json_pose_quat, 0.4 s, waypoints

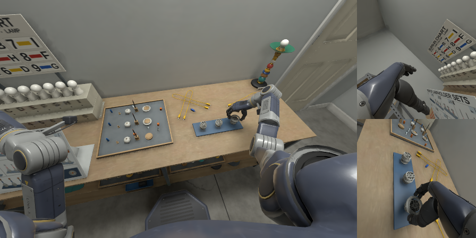R 510 -457 72, -9 -8 -99, 56 82 -12, 54, tips 15 12 124, 24 80 125, 6 81 125, -10 41 61, -21 40 56. L 398 457 393, 34 71 -62, -45 -46 -77, 96, tips 15 12 123, 21 -106 124, 4 -106 125, -13 -107 122, -28 -104 102. Base. Head -11 53. Camera 105 -14 711, 58 -11 -81, -18 -98 0
{"right": {"position": [0.510, -0.457, 0.072], "rotation": [0.031, -0.298, -0.953, 0.053], "gripper": 0.054, "thumb": [0.015, 0.012, 0.124], "index": [0.024, 0.080, 0.125], "middle": [0.006, 0.081, 0.125], "ring": [-0.010, 0.041, 0.061], "little": [-0.021, 0.040, 0.056]}, "left": {"position": [0.398, 0.457, 0.393], "rotation": [0.433, -0.852, 0.292, -0.049], "gripper": 0.096, "thumb": [0.015, 0.012, 0.123], "index": [0.021, -0.106, 0.124], "middle": [0.004, -0.106, 0.125], "ring": [-0.013, -0.107, 0.122], "little": [-0.028, -0.104, 0.102]}, "base": [0.000, 0.000, 0.000], "head": [-0.186, 0.934]}

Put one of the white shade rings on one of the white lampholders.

{"right": {"position": [0.509, -0.459, 0.071], "rotation": [0.018, -0.298, -0.954, 0.012], "gripper": 0.039, "thumb": [0.015, 0.015, 0.124], "index": [0.023, 0.078, 0.125], "middle": [0.006, 0.079, 0.125], "little": [-0.021, 0.039, 0.056]}, "head": [-0.187, 0.934]}
